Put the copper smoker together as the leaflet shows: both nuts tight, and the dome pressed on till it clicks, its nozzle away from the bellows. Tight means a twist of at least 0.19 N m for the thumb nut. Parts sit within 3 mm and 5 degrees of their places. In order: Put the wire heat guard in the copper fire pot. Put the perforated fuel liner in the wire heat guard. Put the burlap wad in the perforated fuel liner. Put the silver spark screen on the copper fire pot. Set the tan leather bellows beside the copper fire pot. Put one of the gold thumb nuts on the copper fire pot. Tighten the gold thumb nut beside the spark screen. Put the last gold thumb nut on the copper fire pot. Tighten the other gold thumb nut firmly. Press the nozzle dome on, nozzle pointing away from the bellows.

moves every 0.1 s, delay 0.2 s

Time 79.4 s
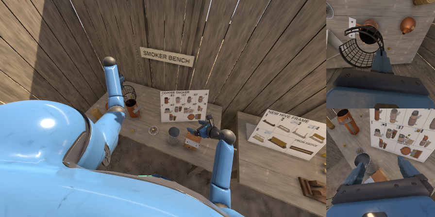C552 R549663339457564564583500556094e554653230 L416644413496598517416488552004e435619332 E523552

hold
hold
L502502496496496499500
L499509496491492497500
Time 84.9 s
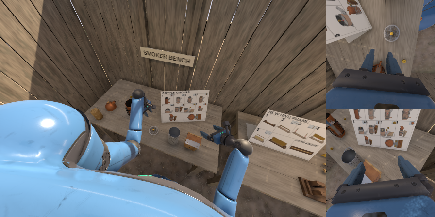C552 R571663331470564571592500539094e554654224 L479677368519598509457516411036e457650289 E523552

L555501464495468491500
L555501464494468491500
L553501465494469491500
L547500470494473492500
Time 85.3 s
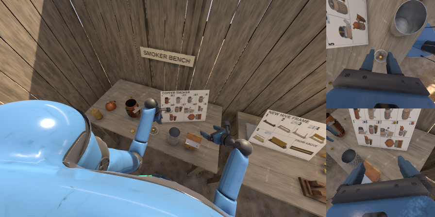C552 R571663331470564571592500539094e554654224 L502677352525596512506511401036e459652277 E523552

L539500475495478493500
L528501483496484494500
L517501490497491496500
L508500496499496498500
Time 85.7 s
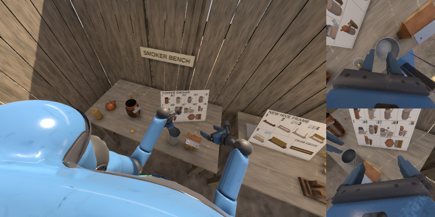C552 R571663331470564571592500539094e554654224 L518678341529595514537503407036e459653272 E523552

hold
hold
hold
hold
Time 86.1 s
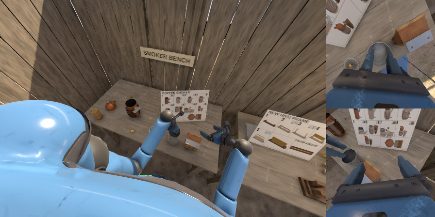C552 R571663331470564571592500539094e554654224 L521678339531594515543500410036e459653271 E523552

hold
hold
L499499500
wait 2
L500500500
L501503500
L501508500
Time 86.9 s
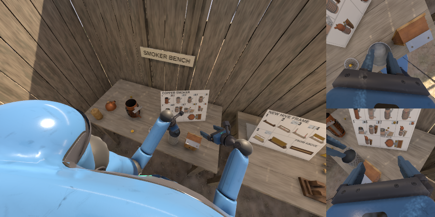C552 R571663331470564571592500539094e554654224 L521678339531594515543500410036e459653271 E523552

L501515501
L502523501
L502528501
L501529500
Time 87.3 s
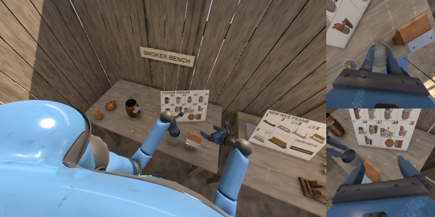C552 R571663331470564571592500539094e554654224 L522684340531594515543500410036e459653270 E523552

L500523499500499500526
L500513499
L500506500
L500503500
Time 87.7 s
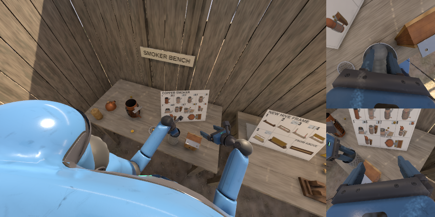C552 R571663331470564571592500539094e554654223 L522694340531594515543500410036e457653268 E523552

L500503500
L499504499
L499505499
L499506499
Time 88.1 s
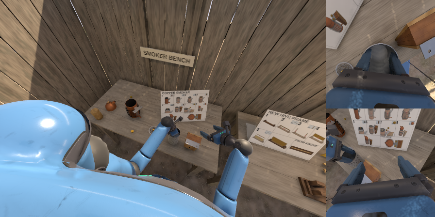C552 R571663331470564571592500539094e554654224 L522695340531594515544500410052e457653268 E523552

hold
hold
L499504499
L499503499
L499502499
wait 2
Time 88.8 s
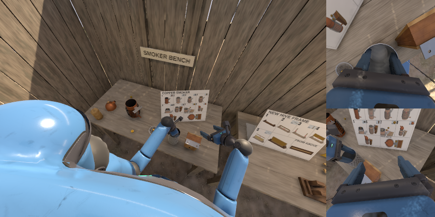C552 R571663331470564571592500539094e554654224 L522694340531594515544500410052e457653268 E523552

hold
L498498499500501501500
L496494499
L494486505500500500500
L492480511500498500500
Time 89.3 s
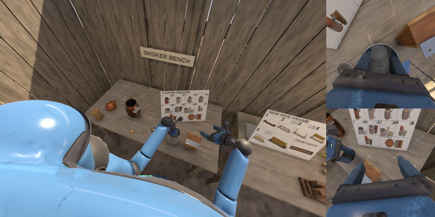C552 R571663331470564571592500539094e554654223 L522693340531594514543500410052e457653268 E523552

L489472522500494500500
L486466532500491500500
L484464540500489500500
L482464543500488500500
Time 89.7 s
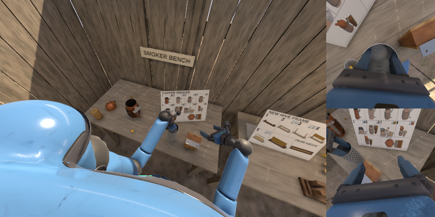C552 R571663331470564571592500539094e554654224 L517682349530594517550500413052e460653275 E523552

L478464543500487501500
L474465542500487501500
L469467541501487500500
L465470539501486500500
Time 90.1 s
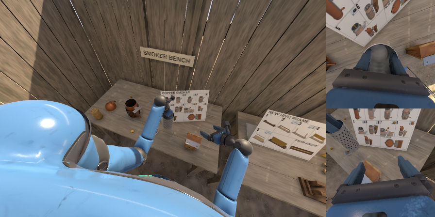C553 R571663331470564571592500539094e554654223 L507666368526594522566500424053e465648290 E523552

L460473537500487500500
L456477535500487500500
L452481532500487501500
L449484528501487501500
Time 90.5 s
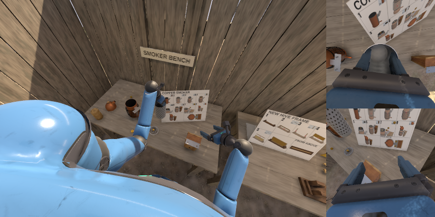C552 R571663331470564571592500539094e554654223 L487654386520594527581499441053e463643304 E523552

L447487524501488500500
L445491521500488500500
L442494518500488501500
L441496515500488501500
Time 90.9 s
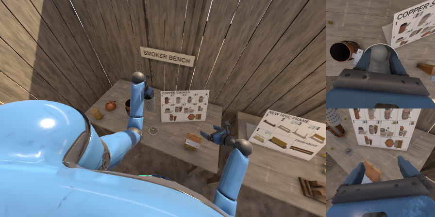C552 R571663331470564571592500539094e554654223 L466649396515594530590500456053e455639312 E523552

L441497512501489500500
L442498510501489500500
L448499508500490501500
L458499506500492501500
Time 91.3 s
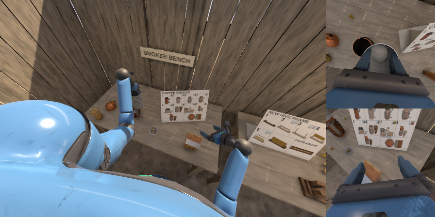C552 R571663331470564571592500539094e554654223 L440648402510594533596500472053e445636316 E523552

L471499504500495500500
L483499502500497500500
L492500500
hold
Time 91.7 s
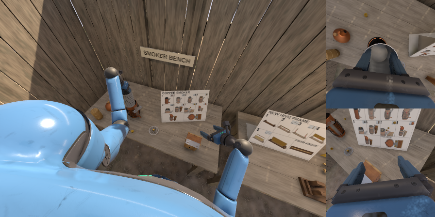C552 R571663331470564571592500539094e554654223 L427648404507594533598500480053e439633318 E523552

hold
hold
hold
L500499500
hold
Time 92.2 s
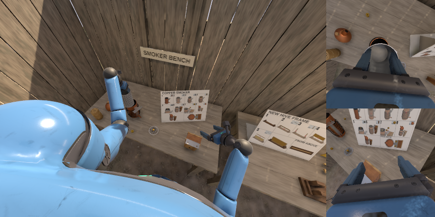C552 R571663331470564571592500539094e554654223 L426648404507594533598500480053e439633318 E523552

L500499499
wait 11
L500499501
L502499506
L503500511500499500500
L503504513
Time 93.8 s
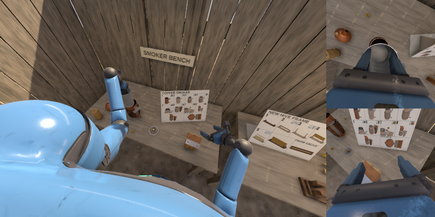C552 R571663331470564571592500539094e554654224 L426648405507594533598500480053e439633319 E523552

L503509513
L502511507
L501512502
L500516499
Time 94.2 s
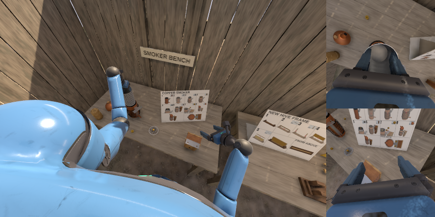C553 R571663331470564571592500539094e554654223 L427652410506594533598500481053e440631321 E523552

L500521499
L500529499
L500537500
L500540500
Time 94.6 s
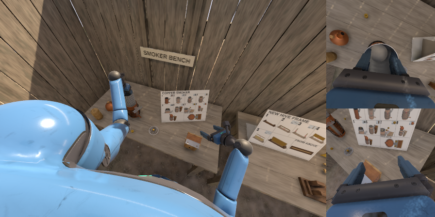C552 R571663331470564571592500539094e554654224 L427661410506594533598500481053e440634318 E523552

L500540500
L500539500
L500539499
L500535499
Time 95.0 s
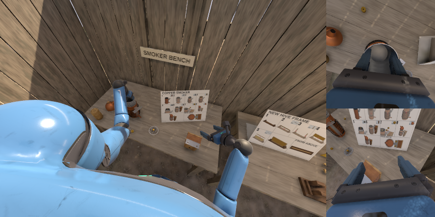C552 R571663331470564571592500539094e554654223 L427680410506594533598500481053e441637314 E523552

L500529499
L500520499
L500512499
L500505500
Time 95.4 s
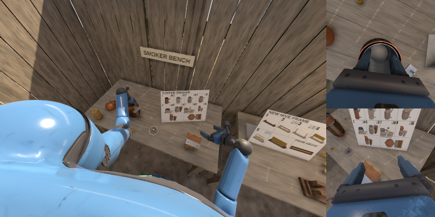C552 R571663331470564571592500539094e554654223 L427693410506594533598500481053e441637313 E523552

hold
hold
hold
hold
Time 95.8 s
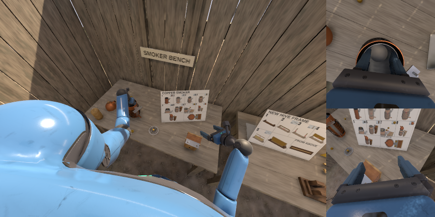C552 R571663331470564571592500539094e554654224 L427694411507594533598500481053e441637314 E523552

L500501500500500500483
L500499500501500500500
hold
hold
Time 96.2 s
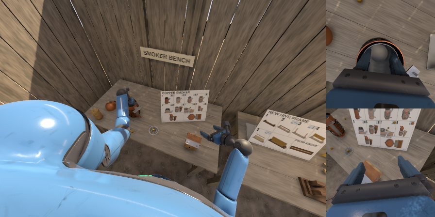C552 R571663331470564571592500539094e554654224 L427693410507594534598500481053e441638313 E523552

hold
hold
hold
hold
L500493500
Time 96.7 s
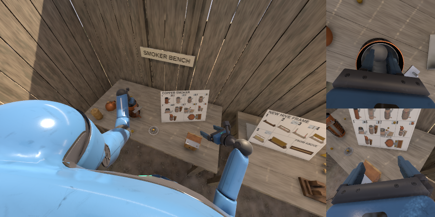C552 R571663331470564571592500539094e554654224 L427693410507594534598500481036e441638313 E523552

L500485500
L500478500
L500473500
L500471500
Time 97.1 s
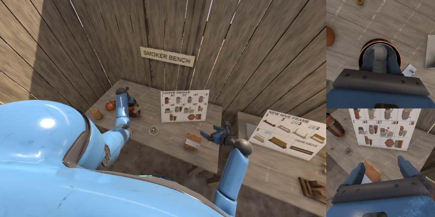C552 R571663331470564571592500539094e554654223 L427686410507594534598500481036e441638313 E523552

L498474499500499500540
L489482498501497501540
L478489496503495502540
L463495493505492502540
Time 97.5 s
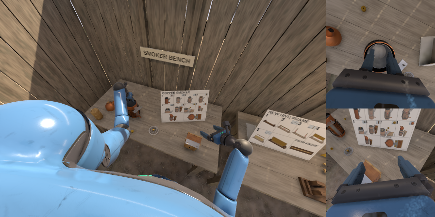C552 R571663331470564571592500539094e554654224 L425677410505594535599501483036e441637313 E523552

L450500490507489503540
L442502488509487503535
L439502487510486503500
L438502487511486503500
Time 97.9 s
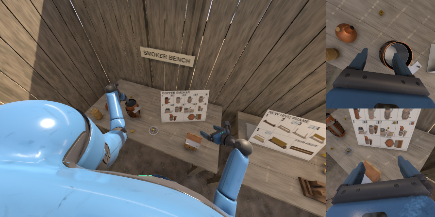C552 R571663331470564571592500539094e554654223 L405676406495589544600506499086e436640307 E523552

L438503487512486503500
L438502487512487503500
L438503487512487502500
L438504487513487501500
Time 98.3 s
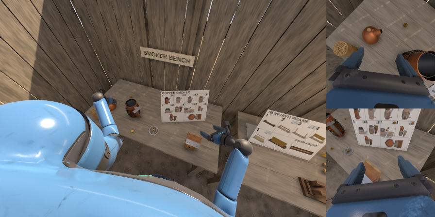C552 R571663331470564571592500539094e554654224 L377677401482580557597507521092e430642300 E523552

L440505488513488501500
L448509489511490501500
L458512491510492501500
L474512495507495501500
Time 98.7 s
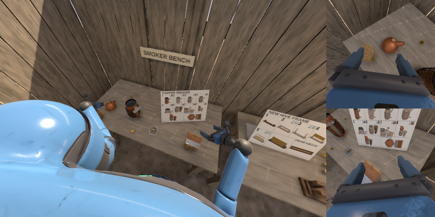C552 R571663331470564571592500539094e554654224 L352680395470569566592503539092e423641297 E523552

L488511498503498500500
L497507499
hold
L500500500
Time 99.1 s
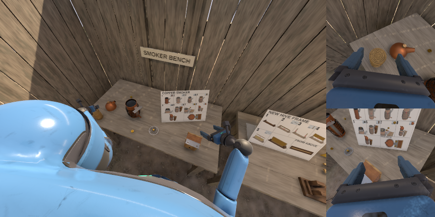C552 R571663331470564571592500539094e554654223 L344685394467564569590500543092e419640296 E523552

hold
L500500501
L497505505
L494510509
L493516511
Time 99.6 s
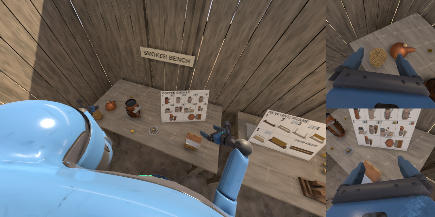C552 R571663331470564571592500539094e554654224 L343686395467564569590500543092e419639297 E523552

L493520511
L496519506
L499515501
L501509499
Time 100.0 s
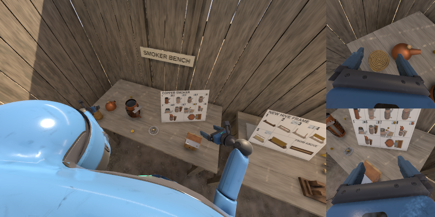C553 R571663331470564571592500539094e554654223 L341693399467564569590500543092e414634303 E523552

hold
hold
L500499500500500500460
L500500500500500500460
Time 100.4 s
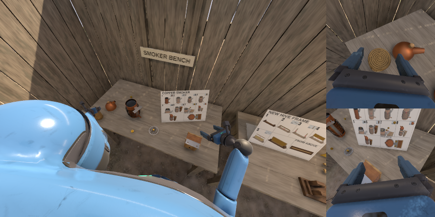C552 R571663331470564571592500539094e554654224 L341696399467564569590500543092e413634304 E523552

L499500500500500500460
hold
L500499499500500500460
L501499499500500500460
L500500500500500500490
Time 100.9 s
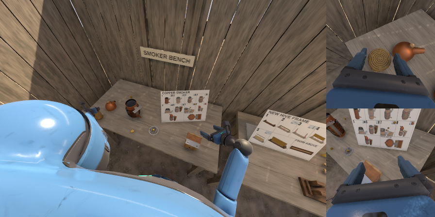C552 R571663331470564571592500539094e554654223 L341696398467564569590500543067e413634303 E523552

L500500500500500500490
L500499500500500500490
hold
hold
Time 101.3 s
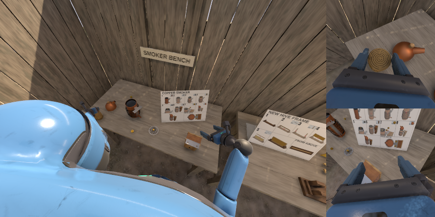C552 R571663331470564571592500539094e554654223 L341696398467565569590500543066e413634303 E523552

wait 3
L500494500
L501485500500501500500
L506473500500502500500
L512463500500503500500
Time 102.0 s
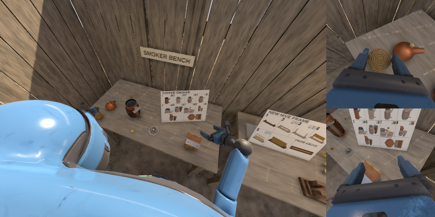C552 R571663331470564571592500539094e554654223 L341694399467565569590500543066e414634302 E523552

L524455503500505500500
L536453505500507500500
L546457507499509500500
L552463508499511500500
